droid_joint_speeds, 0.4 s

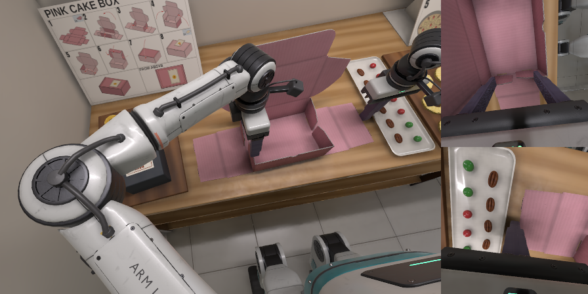R joints 90 41 -101 93 -92 80 -130, 497 -217 12, 1 -3 -100, -5 100 -3, 0. L joints 105 38 -107 100 101 -79 -29, 465 163 88, 0 -4 -100, -100 -2 0, 93. Torso joints 325. Base. Camera 209 248 627, 41 0 -91, -17 -98 -8

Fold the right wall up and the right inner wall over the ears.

[0.01, 0.00, 0.03, -0.01, 0.04, 0.02, -0.02, 1.00, 0.00, 0.00, 0.00, 0.00, 0.00, 0.00, 0.00, 0.27, 0.000, 0.000, 0.000, 0.000]
